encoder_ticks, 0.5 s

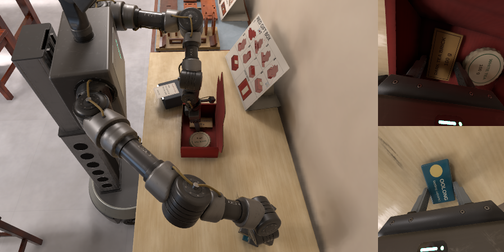R joints 90 57 -124 59 -52 25 -138, 536 -595 16, 9 15 -98, 84 -55 0, 57. L joints 91 -13 -118 95 -63 -11 7, 432 -61 19, 17 -3 -98, -19 -98 0, 68. Torso joints 712. Base. Camera 271 -781 1028, 9 57 -82, 99 -17 0
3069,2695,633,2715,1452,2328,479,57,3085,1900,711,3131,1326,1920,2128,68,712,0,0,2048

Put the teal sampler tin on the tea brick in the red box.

3187,2749,646,2841,1350,2275,508,51,3168,1918,785,3200,1273,1979,2176,68,712,0,0,2048
